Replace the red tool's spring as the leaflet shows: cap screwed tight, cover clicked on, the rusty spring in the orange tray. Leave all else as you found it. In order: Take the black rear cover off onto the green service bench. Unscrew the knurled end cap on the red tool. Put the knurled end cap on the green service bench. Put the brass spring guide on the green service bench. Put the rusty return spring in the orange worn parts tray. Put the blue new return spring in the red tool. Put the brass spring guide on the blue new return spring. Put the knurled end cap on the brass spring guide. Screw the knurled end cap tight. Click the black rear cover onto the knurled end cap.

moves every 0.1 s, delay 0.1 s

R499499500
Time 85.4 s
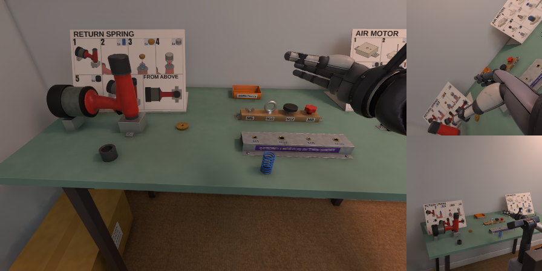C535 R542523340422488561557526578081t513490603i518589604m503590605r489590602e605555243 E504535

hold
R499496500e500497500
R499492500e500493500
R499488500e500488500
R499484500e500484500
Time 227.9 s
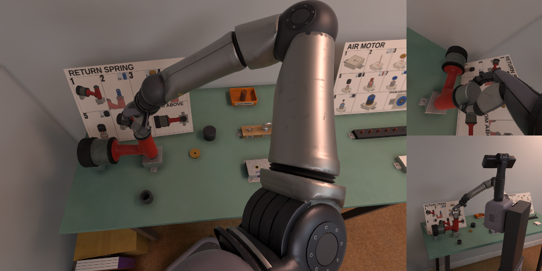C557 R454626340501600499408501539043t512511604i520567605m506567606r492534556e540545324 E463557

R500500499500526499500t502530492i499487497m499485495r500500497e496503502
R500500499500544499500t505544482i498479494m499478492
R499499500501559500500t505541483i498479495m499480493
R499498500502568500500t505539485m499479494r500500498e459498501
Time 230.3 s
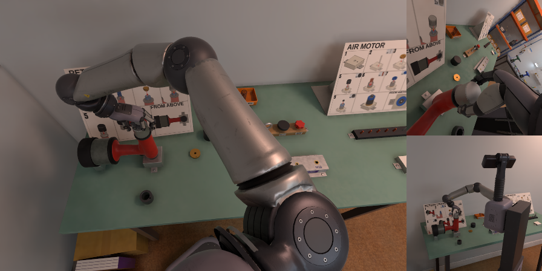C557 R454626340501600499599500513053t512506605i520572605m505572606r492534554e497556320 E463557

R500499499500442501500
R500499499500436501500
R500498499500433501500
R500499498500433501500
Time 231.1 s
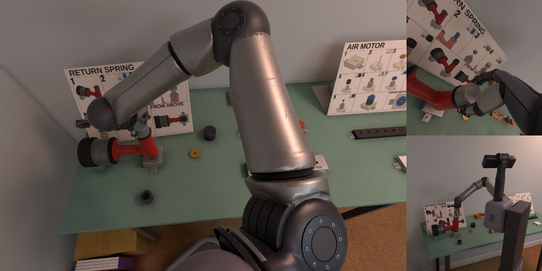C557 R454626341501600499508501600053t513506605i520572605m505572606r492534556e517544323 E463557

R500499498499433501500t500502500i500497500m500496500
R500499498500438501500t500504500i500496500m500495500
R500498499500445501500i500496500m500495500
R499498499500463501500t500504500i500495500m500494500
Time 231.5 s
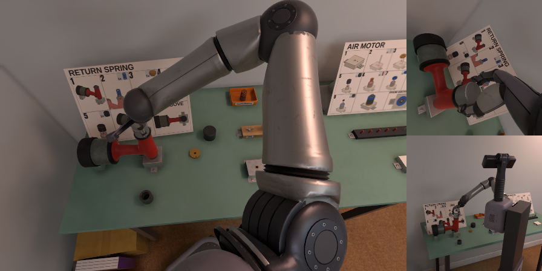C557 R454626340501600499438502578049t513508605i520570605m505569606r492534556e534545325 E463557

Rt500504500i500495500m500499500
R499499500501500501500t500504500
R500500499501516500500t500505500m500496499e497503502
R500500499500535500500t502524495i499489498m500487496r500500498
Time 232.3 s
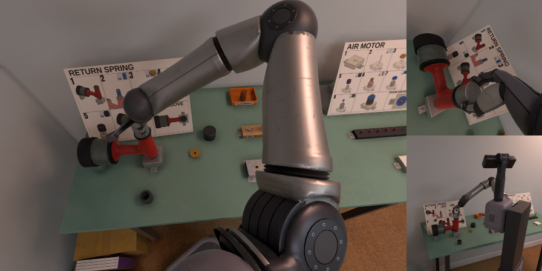C557 R453626340501600498454502589038t513514605i520565605m505565605r492534554e530545325 E463557

R500499500502574499500t502521495i499490498m500489497r500500498
R500499499501574499500t501514497i499493499m501492498r500500498
R500499499501573499500t501510499i499496500m500495499r500500498
R500499498501568499500t501507499i499497499m500496499r500500498
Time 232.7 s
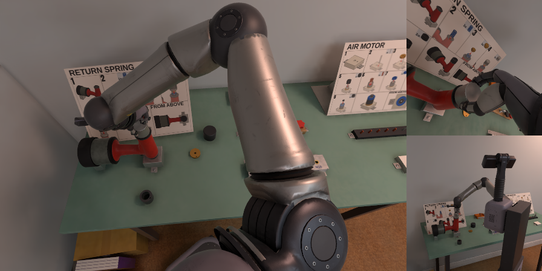C557 R454626341500600499534501594039t513512604i520564605m505565605r492534551e512546323 E463557

R500499498501561499500t501505500i499498500m500497500
R499499498501549499500t501502500i500499500m500499500r500500501
R499499498500537500500t501500500i501500500m501500500
R499499498500523500500t500498500i500501500m500501500
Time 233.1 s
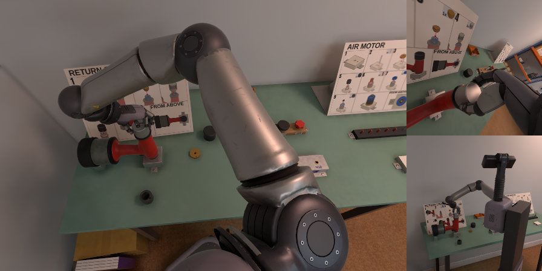C557 R454626341501600499588500548041t512511605i520565605m505566606r492534550e501552321 E463557

Rt500497500i500503500m500502500
Rt500496500i500504500m500503500
R500499498t500494500i500507500m500506499r500500502
Rt500496500i499504500r500500503
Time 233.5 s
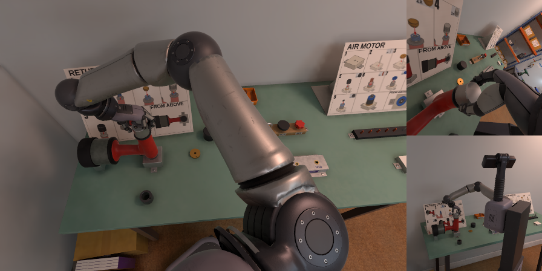C557 R454626341500600499596500529047t512509605i521568605m505569606r492534551e498554320 E463557

Rt500499500m500502500r500500503
Rr500500503
R500499499500498500500
R500499499500486500500
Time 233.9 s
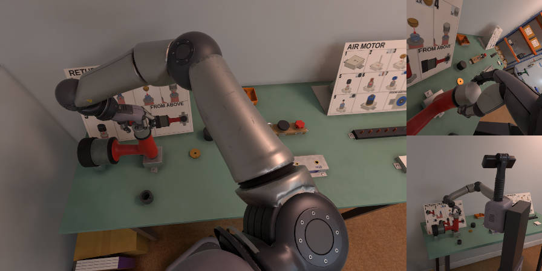C557 R454626340500600499596500529054t512506605i520572605m506573605r492534554e498554320 E463557

R500499499500470500500
R500499499500454500500
R501499499500443501500
R500499498500436501500
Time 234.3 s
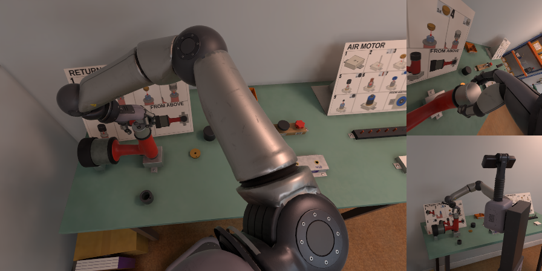C557 R454626341501600499584500554053t512506605i520572605m506572606r492534555e501551321 E463557

R500499498500434501500
R500499498500433500500
R500499498500433500500e552494509
R500499497499433500500
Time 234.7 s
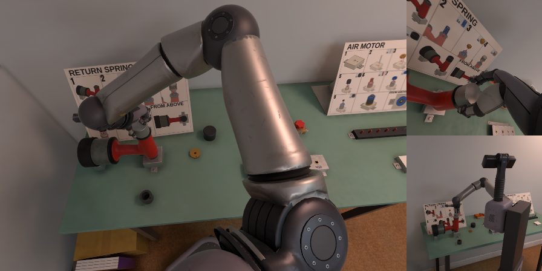C557 R454626341500600499527501596053t512506605i520572605m506572606r492534555e513545323 E463557

R500499497499433501500
R500499498499433501500
R500499498500433501500t501503500i500497500m500497500
R500499499500438501500t501505500i500495500m500495500
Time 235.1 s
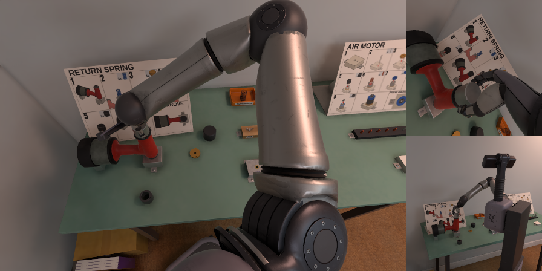C557 R454626340501600498452502588053t512506605i520572605m506572606r492534555e531545325 E463557

R500499499500446502500m500495500
R498498501500463502500t500505500i500495500m500495500e509495497
Rt500504500i501500500m500500499
R499498500501499501500t499500500i501500500m500499500
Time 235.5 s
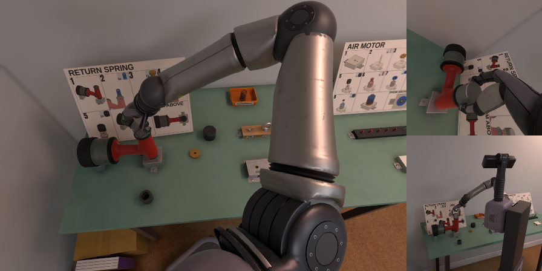C557 R454626340501600499410502543044t513511605i520567605m505568606r492534555e539545324 E463557

R500499499501513500500t500514498i500494499m500493498r500500499
R500500499500529499500t502532491i498484497m499484496r500500497
R499500499500544499500t505545481i497477494m499477492
R499499500501556500500t505540484i498479495m499478493
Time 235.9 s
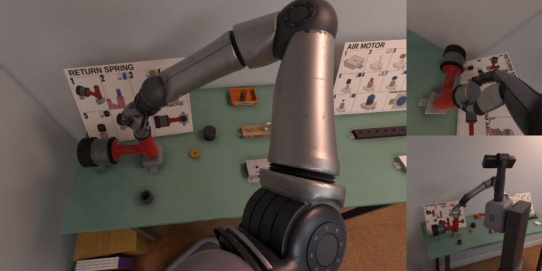C557 R454626340501600499413501549039t512514604i520565605m505566605r492534554e538544324 E463557

R499499500502565500500t505537486r500500498
R499499500502570500500t504531490i498483497m500482495r500500498
R499499500502572500500t502524494i498487498m500487497r500500498e444499494
R499499500502573500500t501517496i498491499m501491498r500500498
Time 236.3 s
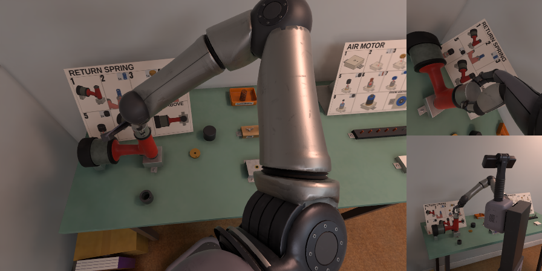C557 R454626341501600499464502593038t513514605i521564605m505565605r492534551e526542323 E463557

R499499499501573499500t501513498i499494499m501493499r500500498
R500499499501573499500t501510499i499496500m500495499r500500498
R500499498501573499500t502508499i499498500m500496499r500501498
R500499498501570499500t502507499m500497499
